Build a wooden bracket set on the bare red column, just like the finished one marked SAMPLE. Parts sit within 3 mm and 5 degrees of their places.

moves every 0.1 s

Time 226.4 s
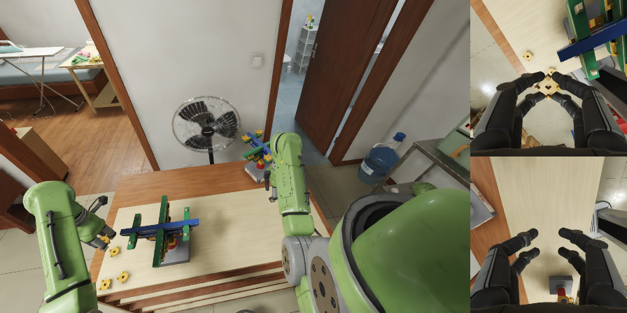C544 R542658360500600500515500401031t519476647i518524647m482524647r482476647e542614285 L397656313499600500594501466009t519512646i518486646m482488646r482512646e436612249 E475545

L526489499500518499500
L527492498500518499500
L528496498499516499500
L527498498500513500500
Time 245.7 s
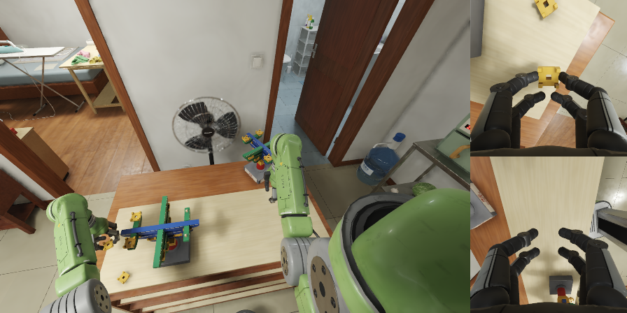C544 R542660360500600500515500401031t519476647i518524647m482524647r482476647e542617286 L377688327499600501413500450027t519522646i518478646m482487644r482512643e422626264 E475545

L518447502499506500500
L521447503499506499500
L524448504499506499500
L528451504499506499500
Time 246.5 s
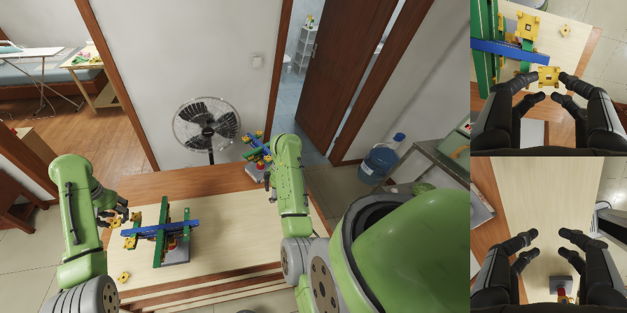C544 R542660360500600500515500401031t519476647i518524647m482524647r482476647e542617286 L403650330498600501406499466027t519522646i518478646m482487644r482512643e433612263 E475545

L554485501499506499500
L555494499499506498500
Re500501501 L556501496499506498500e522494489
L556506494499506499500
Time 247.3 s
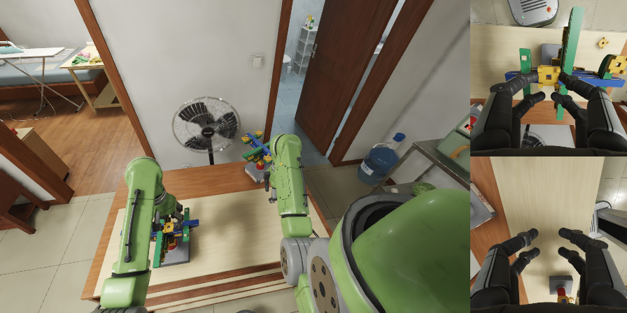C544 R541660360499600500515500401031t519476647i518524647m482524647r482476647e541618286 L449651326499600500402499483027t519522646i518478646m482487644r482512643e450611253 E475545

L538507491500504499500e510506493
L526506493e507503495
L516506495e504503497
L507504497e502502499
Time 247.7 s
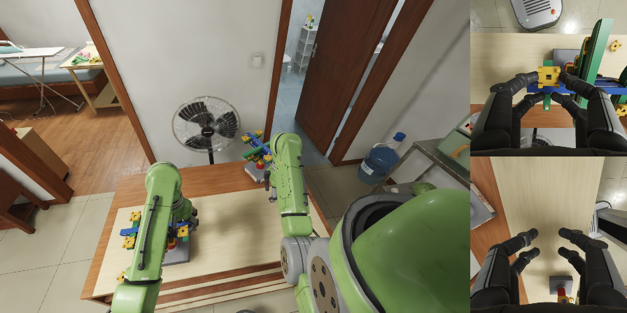C544 R541659360499600500515500401031t519476647i518524647m482524647r482476647e541617286 L459653324499600501401499485027t519522646i518478646m482487644r482512643e454612250 E475545

L502501498499500499500e500501500
Le500500501
hold
hold
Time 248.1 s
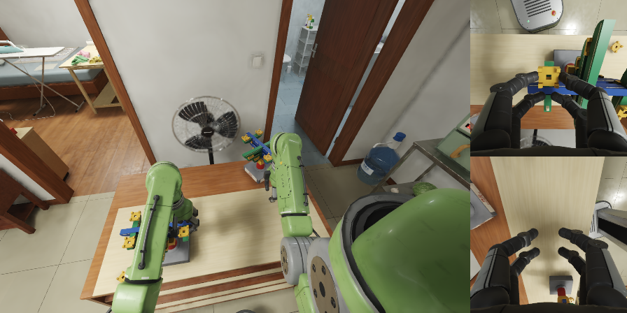C544 R542659360500600500515500401031t519476647i518524647m482524647r482476647e542617286 L459654324500600500401500485027t519522646i518478646m482487644r482512643e454612250 E475545

L500502499501500500500
L500504499501500501500
L499508498
L499511498
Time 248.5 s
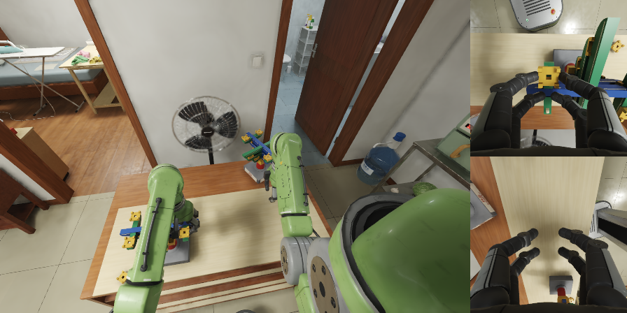C544 R541659360499600500515500401031t519476647i518524647m482524647r482476647e542617286 L459656324499600500401499485027t519522646i518478646m482487644r482512643e454614250 E475545

L500509499
L500505499
hold
hold
hold
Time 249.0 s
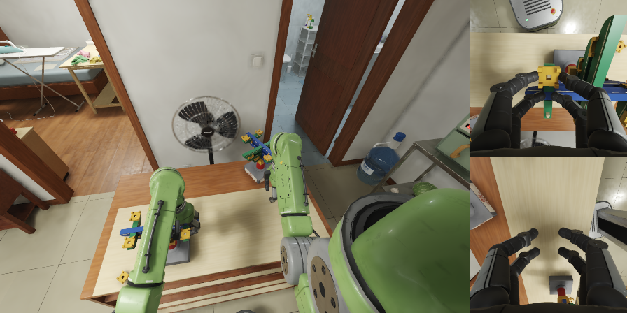C544 R541659360499600500515500401031t519476647i518524647m482524647r482476647e542617286 L459658324499600500401499485028t519522646i518478646m482487644r482512643e454616249 E475545

Lt500496499i500505499
Lt500499500i500501500
Lt500501500i500499500m500499500r500501500
Lt500502500i500498500m500498500r500502500
Lt500502500i500498500m500497500r500503500
Lt500503500i500497500m500496500r500504500
Lt500506500i500494500m500488502r500513502
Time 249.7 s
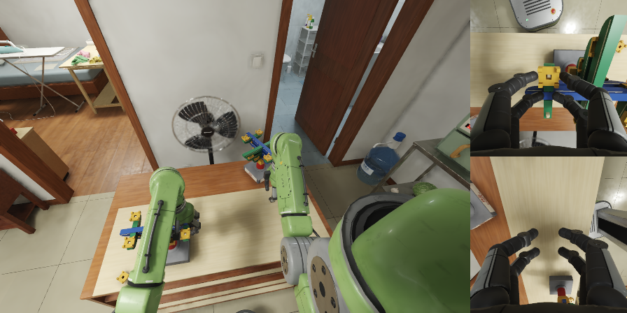C544 R541659360499600500515500401031t519476647i518524647m482524647r482476647e542617286 L459658324499600500401499485034t519525647i518475646m482484644r482515643e454616249 E475545

Li500495500m500487502r500514502
Lm500489502r500512502
Lm500493501r500507501
Lr500504501
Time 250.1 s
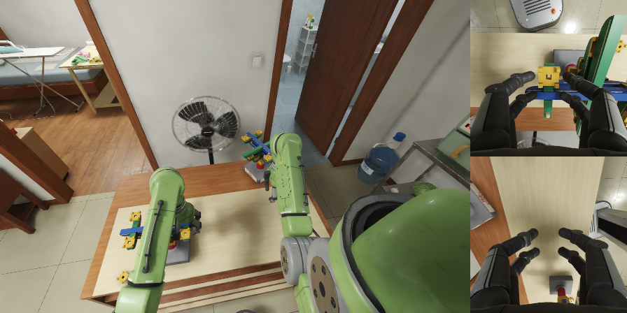C544 R541659360499600500515500401031t519476647i518524647m482524647r482476647e542617286 L459658324499600500401499485043t519530647i518470647m482472646r482528646e454616249 E475545

hold
L499496498t500503500i500497500m500496501r500504501
L499489498
L499483500i500497500r500503500
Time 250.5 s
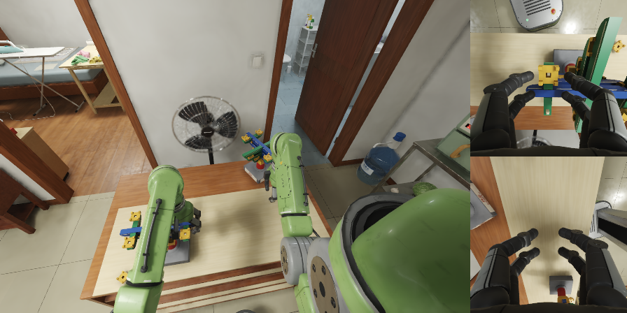C544 R542659360499600500515500401031t519476647i518524647m482524647r482476647e542617286 L459656324499600501401499485048t519532647i518468647m482468647r482532647e454615249 E475545

L497481501m500498500
L490482506500501500500r500501500
L478485514500503500500
L465488518500506500500t500496500i500505500m500505500r500495500
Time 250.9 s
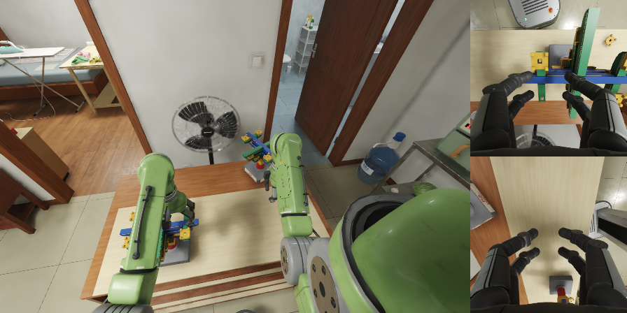C544 R541659361499600500515500401031t519476647i518524647m482524647r482476647e541617286 L454649328499600500401499487049t519532646i518467646m482467647r482533647e453610254 E475545

L454491517500507500500i500505499m500506499r500495499
L449494512500508500500t500498500i500502500m500502500r500498500
L446497505501508501500t500499500i500502500m500502500r500498500e481496509
L445500497501508501500t500495499i500507499m500507499r500493499
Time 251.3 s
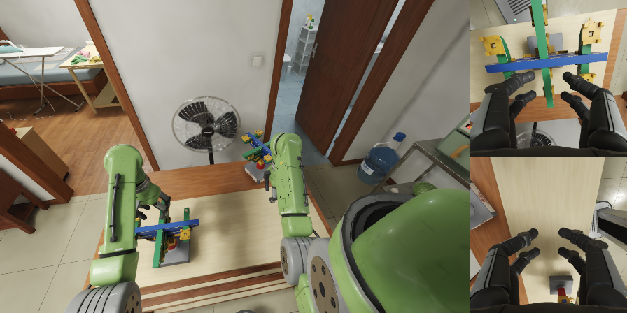C544 R542659360499600500515500401031t519476647i518524647m482524647r482476647e542618286 L431647333499600500400499500042t519529647i518471646m482471647r482529646e446607260 E475545

L445503490501509501500t500499500i500501500m500502500r500499500
L447505485501509501500t500495499i500506499m500507499r500494499e481504497
L449507480500508501500t500502501i500497501m500497501r500503501e483504493
L451510474500508501500e485505489
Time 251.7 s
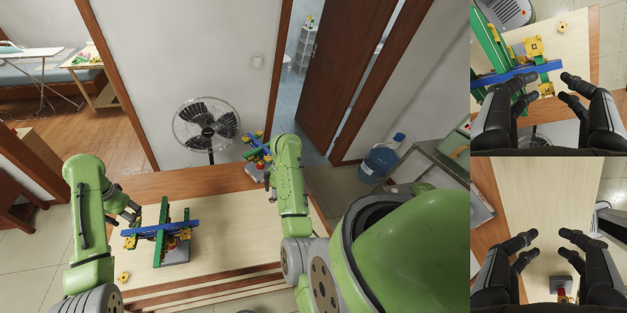C544 R542660360499600500515500401031t519476647i518524647m482524647r482476647e542618286 L408650327500600500401500513036t519526646i518474646m482475646r482525646e438609259 E475545

L455512470500508500500e487508485
L461514466500508501500m500498500
L468519462500508501500
L478525463500508501500
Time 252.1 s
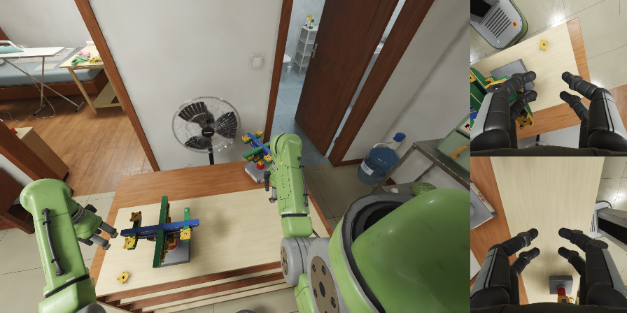C544 R542659360499600500515500401031t519476647i518524647m482524647r482476647e542618286 L392658312500600501403500525040t519528647i518472647m482472647r482528647e434614251 E475545

L490531468500507500500
L502539476500507500500
L510547484500508501500
L513551491499508501500
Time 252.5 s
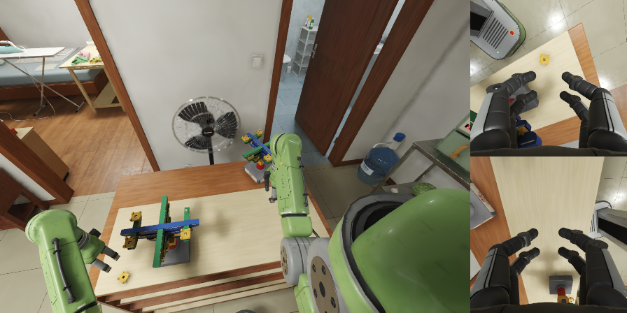C544 R542659361500600500515500401031t519476647i518524647m482524647r482476647e542618286 L393676304500600501407499536040t519528647i518472647m482472647r482528647e437625243 E475545

L512551496500508500500
L509547499500507500500
L505541500500505501500
L503532500501503501500
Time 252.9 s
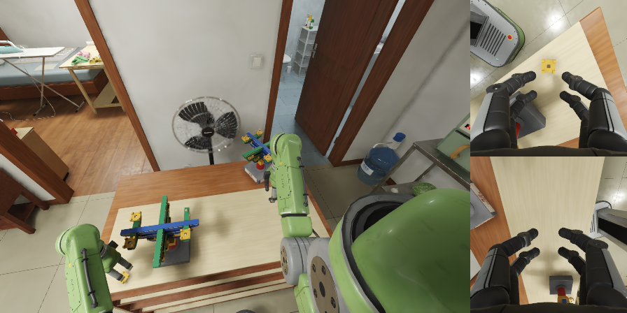C544 R542659360500600500515500401031t519476647i518524647m482524647r482476647e542618286 L396695303500600500411500545040t519528647i518472647m482472647r482528647e440634240 E475545

L501522499
L501512499
L501504499500500500500
hold
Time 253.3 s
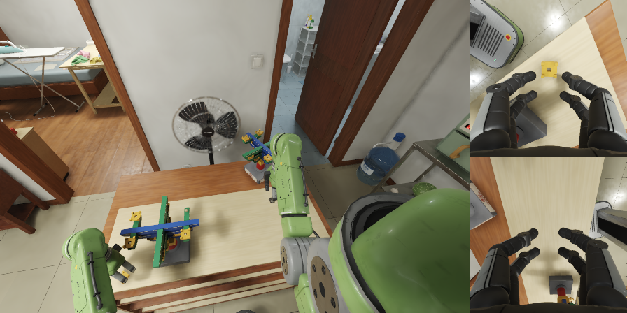C544 R542659360500600500515500401031t519476647i518524647m482524647r482476647e542618286 L396700303500600500411500545040t519528647i518472647m482472647r482528647e440636239 E475545

hold
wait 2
L500507500
L500514501
L500519501
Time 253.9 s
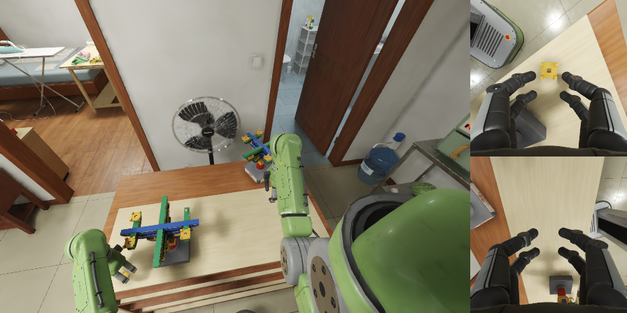C544 R542659360500600500515500401031t519476647i518524647m482524647r482476647e542618286 L396702304500600500411500545040t519528647i518472647m482472647r482528647e440636240 E475545

L500519500
L500515499
L501511499501500500500
L500505499
